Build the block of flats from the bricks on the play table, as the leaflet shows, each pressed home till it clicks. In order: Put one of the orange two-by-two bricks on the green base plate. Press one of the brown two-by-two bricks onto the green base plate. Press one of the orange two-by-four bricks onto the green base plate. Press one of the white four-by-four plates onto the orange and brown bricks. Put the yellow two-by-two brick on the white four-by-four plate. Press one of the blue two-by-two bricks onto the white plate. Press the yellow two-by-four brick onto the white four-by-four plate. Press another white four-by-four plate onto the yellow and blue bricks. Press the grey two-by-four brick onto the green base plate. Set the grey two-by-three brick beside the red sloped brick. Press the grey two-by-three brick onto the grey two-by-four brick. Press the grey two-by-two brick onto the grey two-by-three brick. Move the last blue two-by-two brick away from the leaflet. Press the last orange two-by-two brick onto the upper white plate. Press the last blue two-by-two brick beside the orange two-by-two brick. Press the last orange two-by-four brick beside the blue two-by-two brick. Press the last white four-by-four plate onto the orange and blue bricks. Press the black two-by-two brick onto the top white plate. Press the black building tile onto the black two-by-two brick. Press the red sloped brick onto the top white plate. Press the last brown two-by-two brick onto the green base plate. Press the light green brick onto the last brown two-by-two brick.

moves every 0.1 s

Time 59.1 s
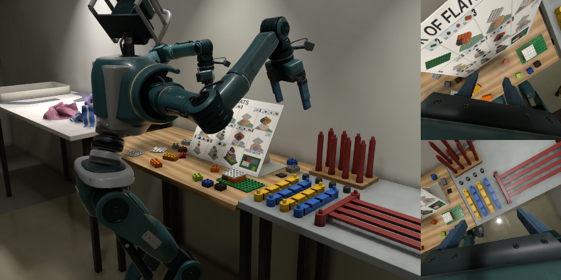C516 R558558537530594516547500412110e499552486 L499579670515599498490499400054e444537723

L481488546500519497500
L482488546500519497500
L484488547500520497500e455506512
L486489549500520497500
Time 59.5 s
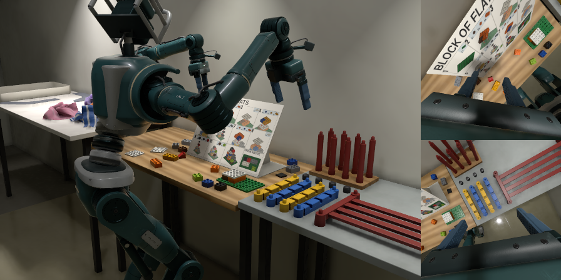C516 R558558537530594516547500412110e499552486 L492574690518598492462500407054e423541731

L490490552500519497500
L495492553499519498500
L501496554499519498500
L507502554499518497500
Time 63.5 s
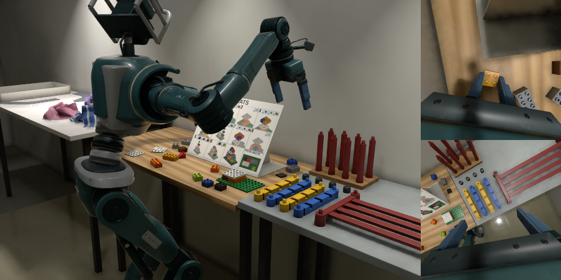C516 R558558537530594516547500412110e499552486 L497643737512595472408500460030e421571731

L499481499
L491478497
L481480494
L470478488e465483505
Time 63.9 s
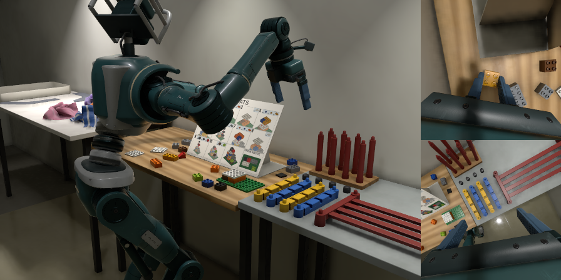C516 R558558537530594516547500412110e499552486 L493635736512595472408500460030e415567732

L463475481
L461475474499499500500
L463475469
L468476463499498500500
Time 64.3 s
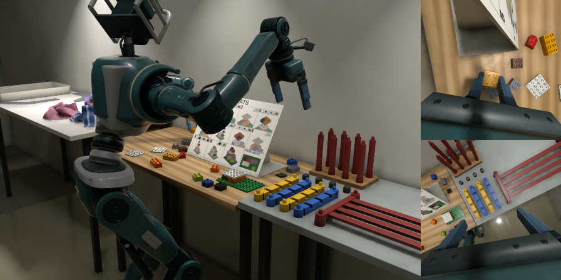C516 R558558537530594516547500412110e499552486 L477624726513595473409501459030e397560732

L473478458499498500500
L480481453498498500500
L487483450498498501500
L493486448499497501500
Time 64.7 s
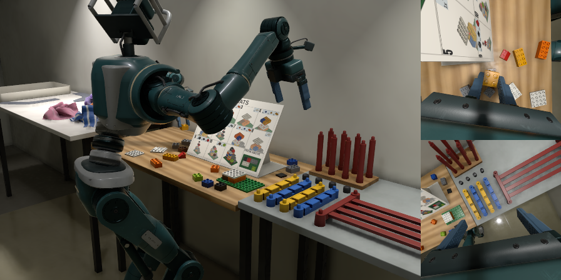C516 R558558537530594516547500412110e499552486 L469617709514595472410501456030e386557730

L497488447499497500500
L501489446499497500500
L505491446499497500500
L508493447499496501500e539504507
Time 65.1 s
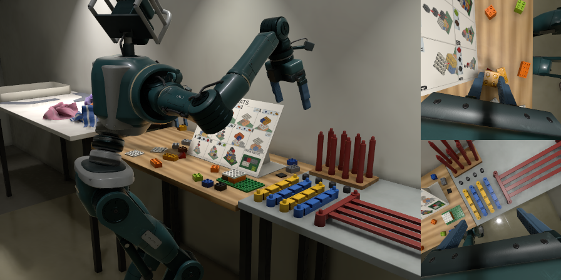C516 R558558537530594516547500412110e499552486 L468611684515595473413500451030e393558732

L511493447499496501500e549504506
L514493448500496500500e558504503
L516495449500495500500e564505498
L519496450499495500500e568504491
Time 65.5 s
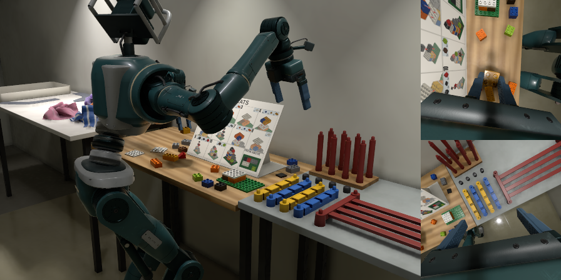C516 R558558537530594516547500412110e499552486 L474609661517595475416501446030e417560733

L522496452499496500500
L525497454500496500500
L528498454500496500500
L532499456500496500500
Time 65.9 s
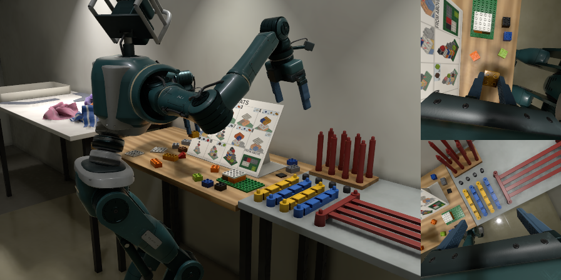C516 R558558537530594516547500412110e500552486 L485607641518595476419501441030e447562723

L534500459499496500500
L537502461499496500500
L539505464500497500500e538500463
L541510466500497499500e532501465
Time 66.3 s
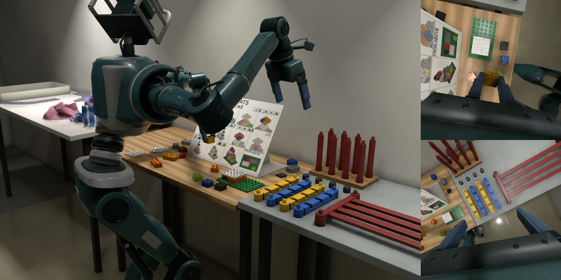C516 R558558537530594516547500412110e499552486 L499608626519595476423500437030e466562707

L541514470500497499500
L538522474
L534530480500498499500
L525535487499498499500
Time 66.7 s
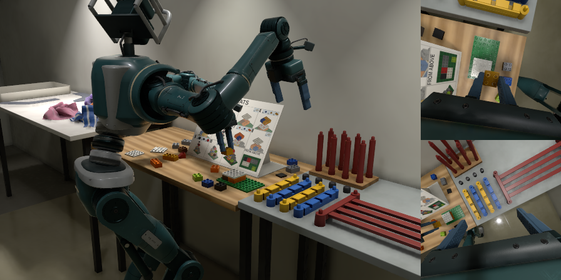C516 R558558537530594516547500412110e499552486 L517617612520595477425500434030e476566693

L516535493
L508530497
L503522499
L500513500
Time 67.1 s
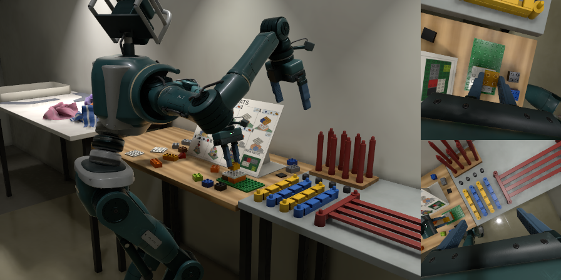C516 R558558537530594516547500412110e499552486 L521630610521595477426500433030e476573689

L500508501
L500505501
L500503500
hold
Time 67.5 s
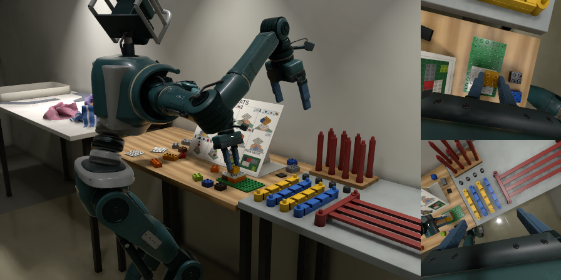C516 R558558537530594516547500412110e499552486 L521632610521595477426500433030e476575689

hold
L500500500
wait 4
L500501500500499500500
L501503500
L501504500
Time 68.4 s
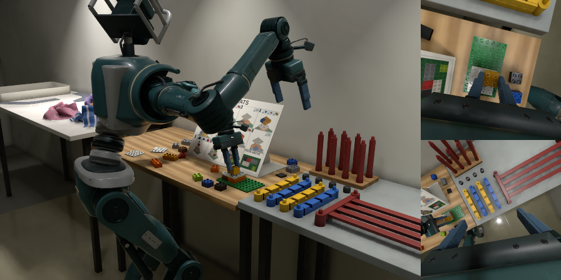C516 R558558537530594516547500412110e499552486 L522633610521595477426500432030e476575689

L500504500
hold
L500502500
hold
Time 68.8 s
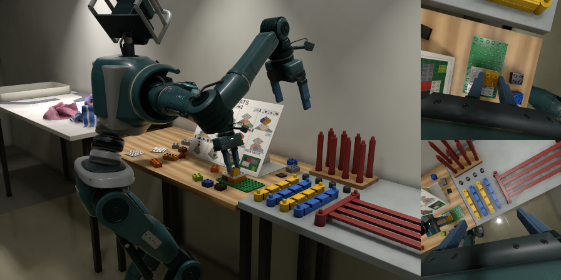C516 R558558537530594516547500412110e499552486 L522634610521595477426500432030e475576689

L501501501
L500501501
L499502501
L499506500
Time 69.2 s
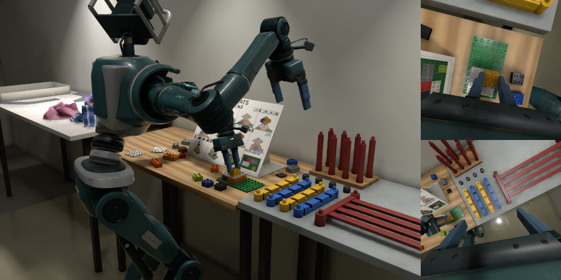C516 R558558537530594516547500412110e499552486 L522634610521595477426500432030e475576689

L499511500
L500512500
hold
L500506500
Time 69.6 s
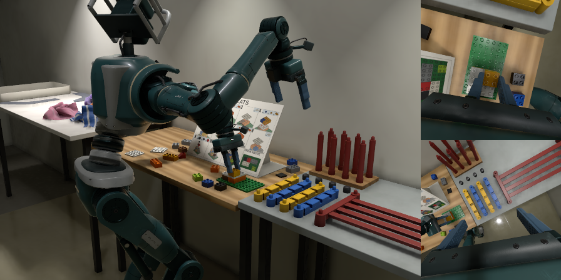C516 R558558537530594516547500412110e499552486 L522635610522595477426500432030e475577689

L500502500e501497500
L499501500
L500500500
hold
L500500500
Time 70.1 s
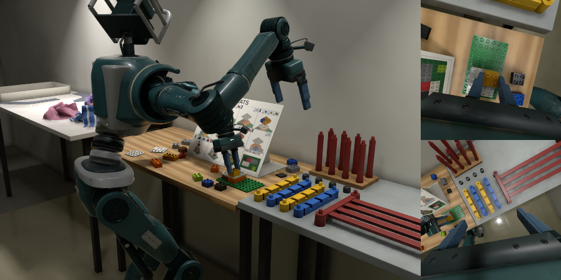C516 R558558537530594516547500412110e499552486 L522635610521595477426500432030e476576689

L500500500500500500510
hold
hold
hold
L500499500
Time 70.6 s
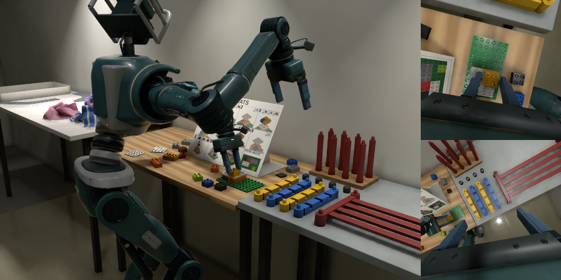C516 R558558537530594516547500412110e499552486 L522635610521595477426500432040e476576689

L499490500
L496480499502499501500
L482478496505499504500
L467484492508499508513
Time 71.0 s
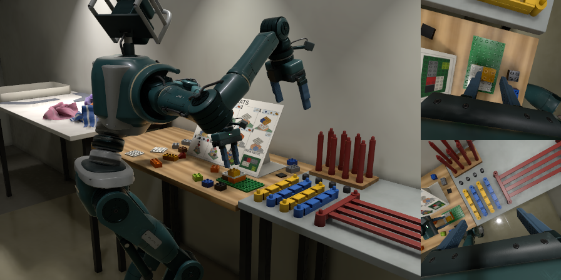C516 R558558537530594516547500412110e499552486 L518629610519596480427500432040e477572688

L457493490511498511500
L454500489512498512500
L459510490511499510500e509499477
L468517491508499508500e506504480
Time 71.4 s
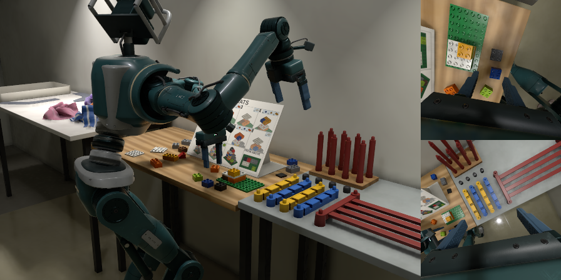C516 R558558537530594516547500412110e499552486 L500628605504600496429500430053e481570680

L481517494
L492513498501500502500
L498507500
hold
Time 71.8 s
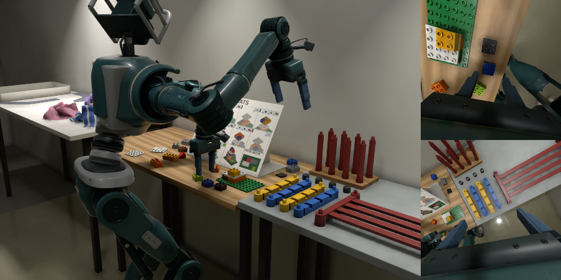C516 R558558537530594516547500412110e499552486 L495634604500600500429500430053e481572677

hold
hold
hold
L506509501500498500500
L510518501
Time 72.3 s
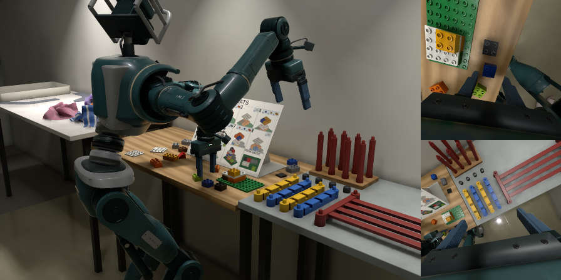C516 R558558537530594516547500412110e499552486 L497636604500600500430500429053e481573677

L507521501500499500500
L502519500
L500515500
L500509500
